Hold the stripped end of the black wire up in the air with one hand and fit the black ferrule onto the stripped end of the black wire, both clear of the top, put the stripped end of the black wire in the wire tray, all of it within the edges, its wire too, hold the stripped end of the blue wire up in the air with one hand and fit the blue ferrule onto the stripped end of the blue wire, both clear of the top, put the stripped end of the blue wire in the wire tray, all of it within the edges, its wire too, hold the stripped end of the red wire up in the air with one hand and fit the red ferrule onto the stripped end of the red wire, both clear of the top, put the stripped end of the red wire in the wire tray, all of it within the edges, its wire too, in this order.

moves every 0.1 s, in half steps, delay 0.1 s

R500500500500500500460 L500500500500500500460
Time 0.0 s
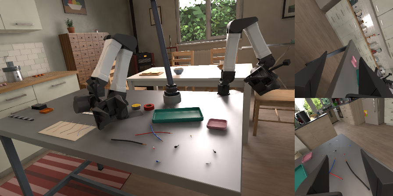C518 R466558397565521427424518438075 L635560447469520407425435511075

R504506501499496510460 L494504497503506494460
R510514499499490526460 L485508494508514487460
R520522501494480546468 L467512488513528476479
R531526498489466567500 L448514481519544464500
R536524499481454580500 L435512475521556450500
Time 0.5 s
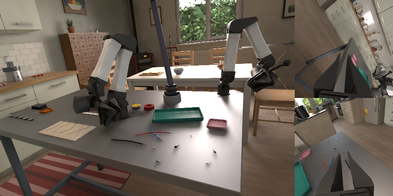C518 R468559397566525429425511435017 L633561446465523409424436513017

R538524499476444588500 L429506474520564442500
R538524503474438587500 L425506476518566438500
R537524509472432585500 L424506480517568436500
R535524513471428583500 L423504484513568431500
R530522516469426581500 L427502488508568426500
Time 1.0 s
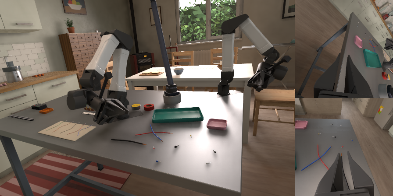C518 R475561396570546445454469416017 L619561440445544429417459539017

R524522519469424579500 L433500491502568424500
R519520521468422574500 L441500492499566421500
R513520522468418572500 L449498487493564418500
R507520523466416570500 L456496482487562416500
R501520522467414568500 L464490471480560412500
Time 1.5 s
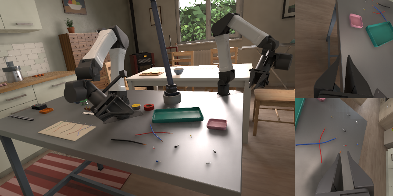C518 R480562397567565463511443419017 L605560437444568453430491571017

R495518522467410566500 L471486458470558409500
R490516517467408564500 L475478442460554410500
R484514514465406562500 L478468426450552410500
R481514509466404560500 L472462407443548414500
R477514505466404560500 L464456390436546419500
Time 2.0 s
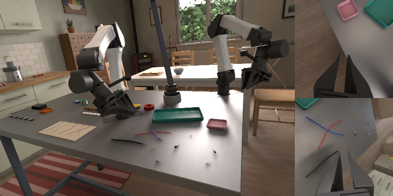C518 R482563398558578476560440447017 L595559432459582460460523588017

R476514499468402558500 L450448376429542426500
R473512490468402556500 L437438368422538435500
R470512482468400554500 L420442372423532445500
R471510476468398554500 L407452384426530454500
R475510462466398554500 L393458397428526464500
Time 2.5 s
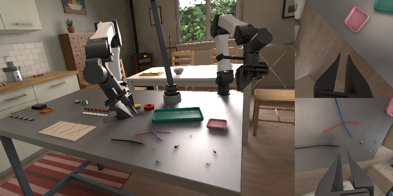C518 R481564396541590486591459507017 L580553415476577440506563578017

R479510449463396553500 L381456409429522472500
R486512436463398551500 L373454424430518480500
R492514428463398551500 L367458442433516487500
R501524430466404546500 L366466462438514494500
R511538435470412540500 L365468480442512498500
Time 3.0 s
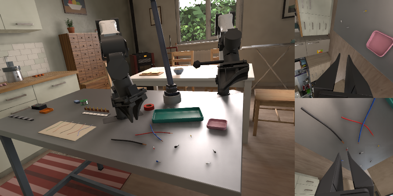C518 R481567390524596488577489562017 L555546404472554420527584547017

R517550448478430531500 L369476500447512503500
R519560464485452522500 L374488519455512504500
R512560483492472513500 L393504530465512503500
R503556504501486508500 L414520537478512501500
R498542512505494507500 L443530535488510498500
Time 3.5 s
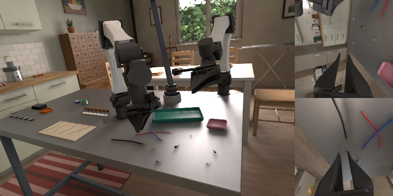C518 R484574385516598486553504585017 L530544408461533414530593522017

R497528510 L466536528497506496500
L483534518499504494500
R499516504501498504500 L492530511
L497526506501500494500
L499524504
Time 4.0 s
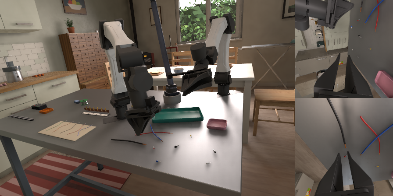C518 R484577387515598488552503585017 L524547412457532415531593519017

hold
R507520495500500500500
R520530487497502494500
R526544487495504489500
R523560493
R517562508503504492500
R510552517508502497500
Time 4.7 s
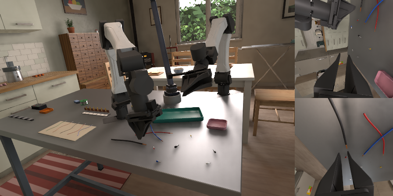C518 R485581385517598486553503585017 L524547412457532415531593519017

R508538517
hold
hold
hold
R511514508504500497500
R512518502
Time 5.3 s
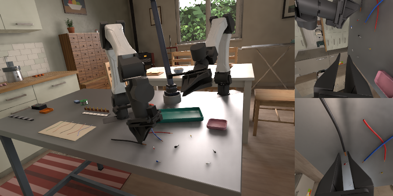C518 R485585387516598487554502584017 L524547412457532415531593519017

R515520496505500495500
R515524494505500493500
R515522494
R508520497504500497500
R502520502506500501500
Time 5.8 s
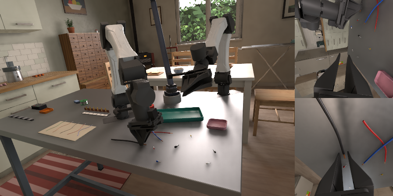C518 R485587387517598490554499584017 L524547412457532415531593519017

R499520504508500503500
hold
hold
R504508501502496498500
R508500499501492496500
R504508501502494498500
R499518504506498501500
R497520506508500503500
R499522506
hold
hold
R504510501504494499500
R508502499501492494500
R506508501504494499500
R501518504508498501500
R499522506
hold
R499522506508498503500
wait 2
R506510501504494497500
R510502499501490494500
R506508501504494497500
R501518506508496501500
R499522506508500501500
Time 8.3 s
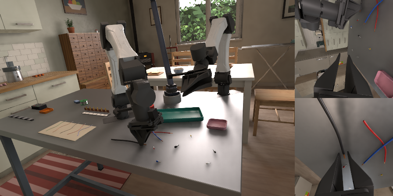C518 R485587387517598491552499585017 L524547412457532415531593519017

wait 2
R501522506508498501496
hold
R501520508510498501496
hold
R503520510510500499497
hold
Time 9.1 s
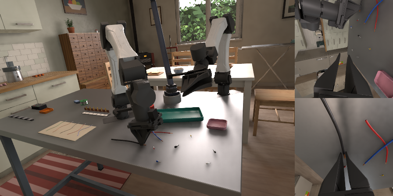C518 R485587386516598490552500585009 L524547412457532416531593519017

hold
hold
R504520513510498499497
hold
hold
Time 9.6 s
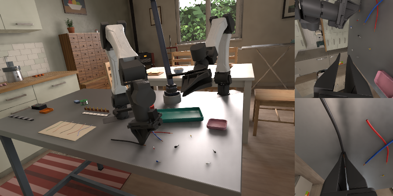C518 R485587386516598490552500585004 L524547412457532416531593519017

R503492523510502499506 L499524508507502491500
R504462531512504498500 L498528512512504485500
R512430546519508494500 L494528511515504480500
R527398556526514487500 L485522504515502480500
R563378553532522474500 L469498488506502489500
